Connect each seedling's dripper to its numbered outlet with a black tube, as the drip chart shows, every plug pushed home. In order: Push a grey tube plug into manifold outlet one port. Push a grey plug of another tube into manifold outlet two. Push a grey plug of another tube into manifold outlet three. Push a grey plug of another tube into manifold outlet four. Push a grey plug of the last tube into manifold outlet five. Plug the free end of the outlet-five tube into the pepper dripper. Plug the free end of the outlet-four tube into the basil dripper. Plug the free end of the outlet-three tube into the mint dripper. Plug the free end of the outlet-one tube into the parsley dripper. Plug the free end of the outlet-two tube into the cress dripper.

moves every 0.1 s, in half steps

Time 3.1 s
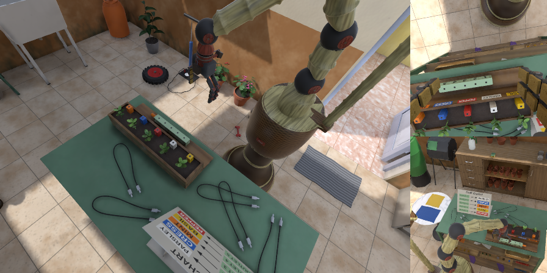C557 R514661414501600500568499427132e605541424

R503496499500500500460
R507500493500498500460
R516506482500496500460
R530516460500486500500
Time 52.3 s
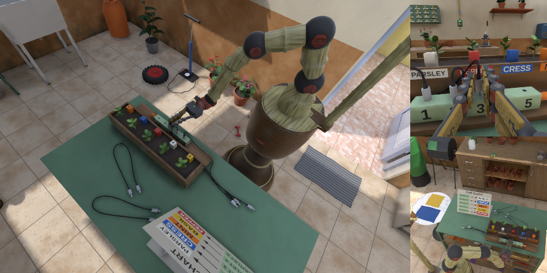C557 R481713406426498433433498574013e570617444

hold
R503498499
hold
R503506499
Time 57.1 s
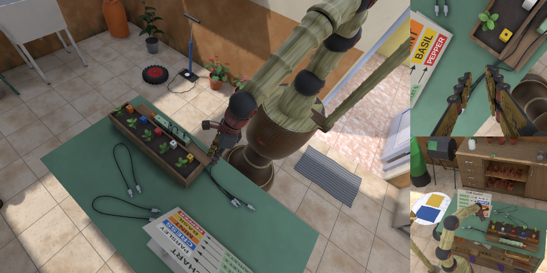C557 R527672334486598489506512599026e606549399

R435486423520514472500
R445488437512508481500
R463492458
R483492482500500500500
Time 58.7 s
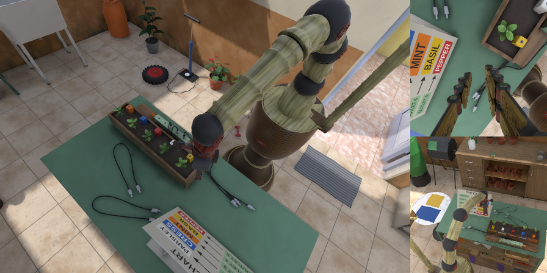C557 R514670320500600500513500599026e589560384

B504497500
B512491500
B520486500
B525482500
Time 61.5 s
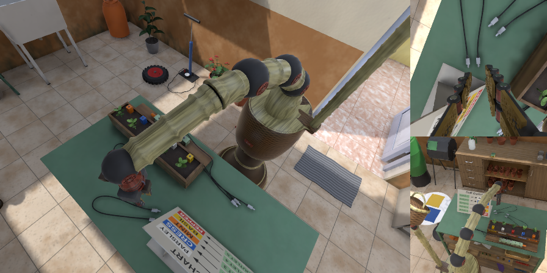C557 R465684298501600501514499599026e546592364

R502624501
R505626503
R503622502499498502500
R501612503
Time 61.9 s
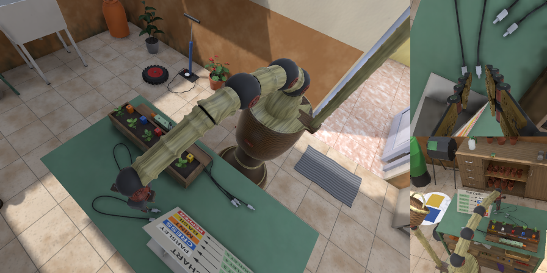C557 R465710298500600501513499599026e543603361

R501584503
R502552504
R505520503
hold
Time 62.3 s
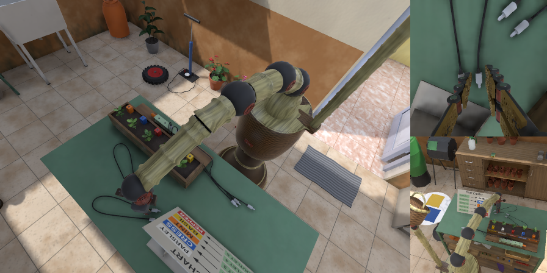C557 R465720298500600500513500599026e541610360

hold
hold
hold
R501498503
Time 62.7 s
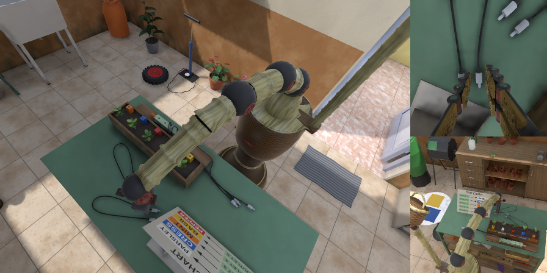C557 R465720298500600500513500599026e541610360

hold
R502496504
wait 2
R503504502
R503514502
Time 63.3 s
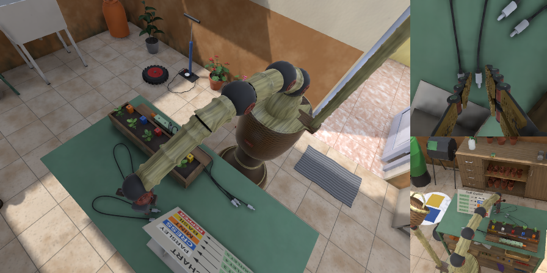C557 R465720298500600500513500599026e541610360

R503528502
R502536501498498499500
R502532501
R501520503
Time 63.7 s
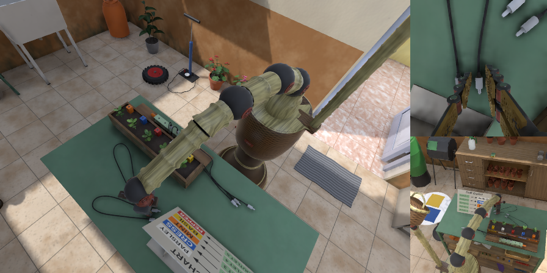C557 R465728298501600500512500599026e540615359

hold
R502498504
hold
R503496502500500500474
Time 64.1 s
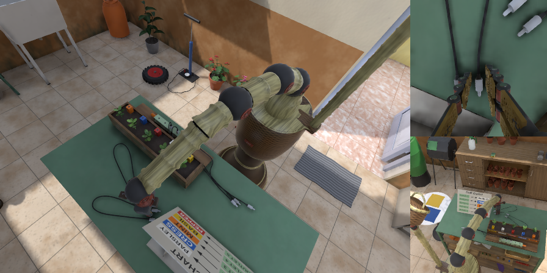C557 R465729298500600500512500599026e540615359

hold
hold
R501496503
hold
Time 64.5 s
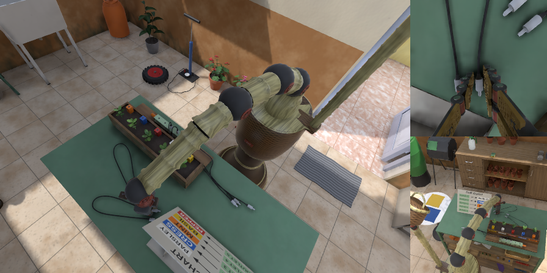C557 R465729298500600500512500599014e540615359

hold
hold
hold
hold
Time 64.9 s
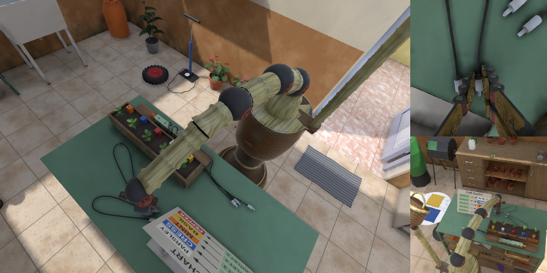C557 R465729298500600500512500599013e540615359

hold
hold
hold
R503496502
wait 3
R502482504
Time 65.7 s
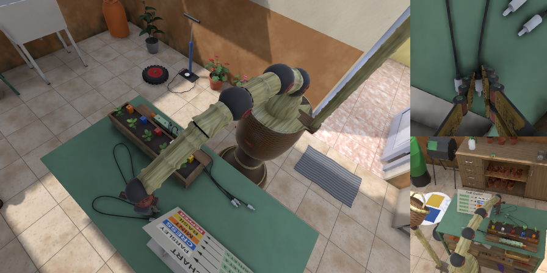C557 R466729298500600500512500599013e540615359

R501462503
R501430503
R502408504
R503384502
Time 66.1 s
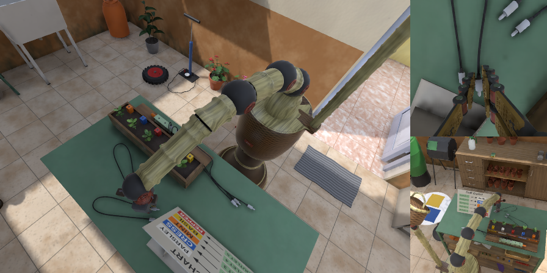C557 R465717298500600499512501599013e542607361

R503374502
R503368502
R502370504500508500500
R501374503491534499500
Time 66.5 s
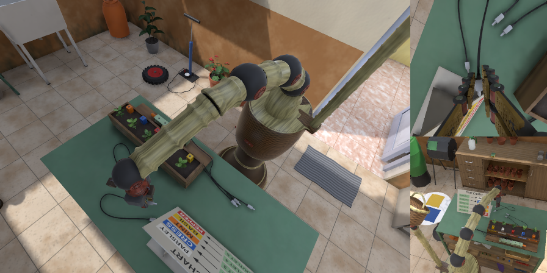C557 R466691298499600499514501599013e546595364

R502380501482562498500
R501394503474584496500
R501410503471594494500
R501428503469596490500
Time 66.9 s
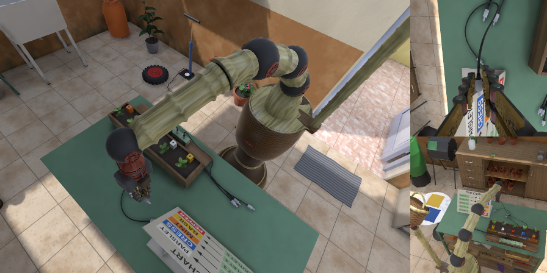C557 R466671298498599486557513581013e551580372

R500434500469596485500
R500436500468596480500
R500434500466594476500
R502434501465592473500
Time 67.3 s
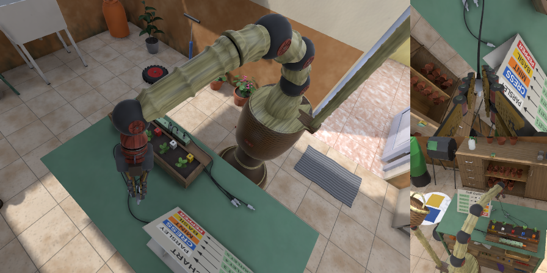C557 R465658297493594468596515522013e556569380

R502432501463590469500
R502432501461588464500
R502432501461586461500
R500432500459584456500
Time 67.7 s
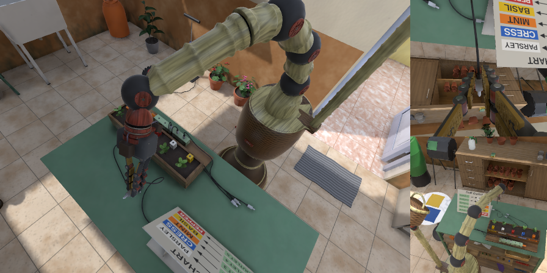C557 R465645297487586450590489457013e562561388

R502432501457580452500
R502430501457578449500
R502428501458576447500
R502426501459574446500
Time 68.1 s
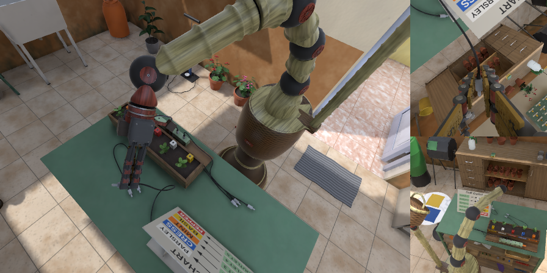C557 R465629297480573434534442426013e568555394

R503428499458572443500
R502428501456572442500
R502428501456570442500
R502424501455566441500
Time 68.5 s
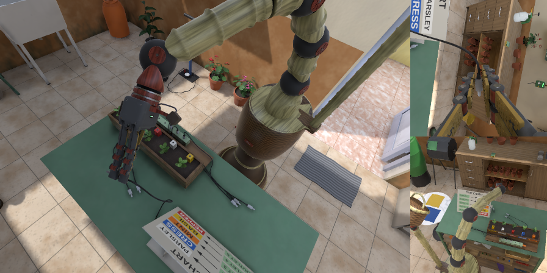C557 R465615296471561426469421446013e575549399

R502424501452564437500
R502426501449560435500
R502428501446556435500
R501426503445554434500
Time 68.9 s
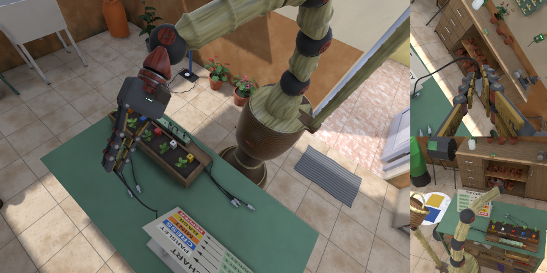C557 R465600296463549421422438497013e580545402

R501424503443550433500
R502418501441546432500
R502408501443542433500
R503400502451532443500
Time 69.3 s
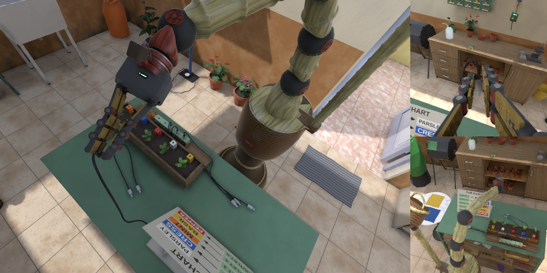C557 R464584296456536418410490543013e585542405

R503400502461522457500
R501422503476514475500
R501450503489506491500
R502476501
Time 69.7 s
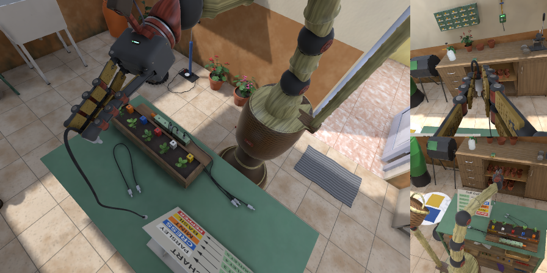C557 R465568296454530416416517552013e588540406

hold
hold
hold
R502496504
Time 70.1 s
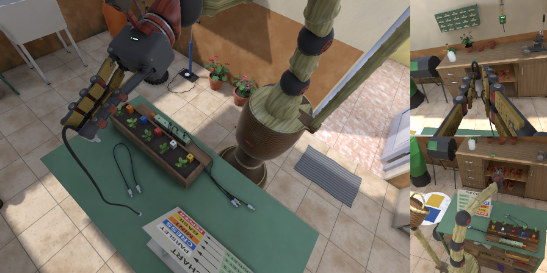C557 R464567296454530416416517552013e588540406

hold
hold
hold
hold
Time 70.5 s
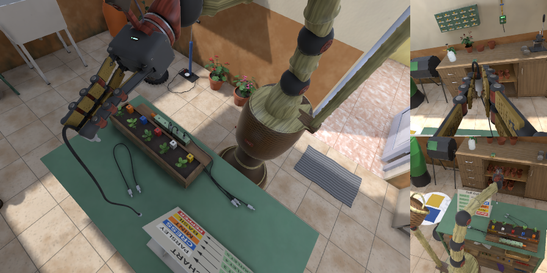C557 R464567296454530416416517552013e588540406

hold
hold
hold
hold
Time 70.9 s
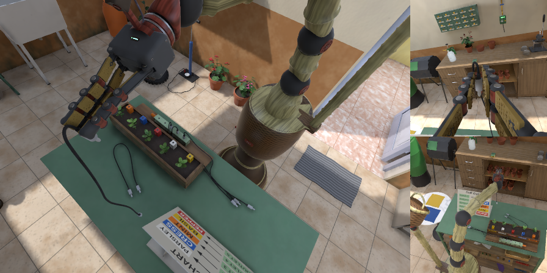C557 R464567296454530416416517552013e588540406

hold
hold
hold
hold
